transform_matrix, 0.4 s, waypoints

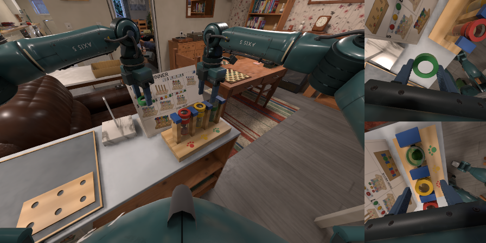R 563 -101 1084, 0 0 -100, -86 -51 0, 66. L 511 149 1095, 1 -3 -100, -64 -77 2, 52. Base. Camera 111 3 1346, 74 0 -67, 0 -100 0
right matrix: 0.514 -0.858 -0.001 0.563 -0.858 -0.514 0.001 -0.101 -0.001 0.001 -1.000 1.084; gripper: 0.066
left matrix: 0.770 -0.638 0.006 0.511 -0.638 -0.770 -0.029 0.149 0.023 0.018 -1.000 1.095; gripper: 0.052
base: 0.000 0.000 0.000

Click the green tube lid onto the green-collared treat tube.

right matrix: 0.513 -0.858 -0.004 0.565 -0.858 -0.513 0.005 -0.104 -0.007 0.001 -1.000 1.082
left matrix: 0.769 -0.639 0.003 0.513 -0.639 -0.769 -0.023 0.146 0.017 0.016 -1.000 1.094; gripper: 0.043
base: 0.041 -0.054 -0.157
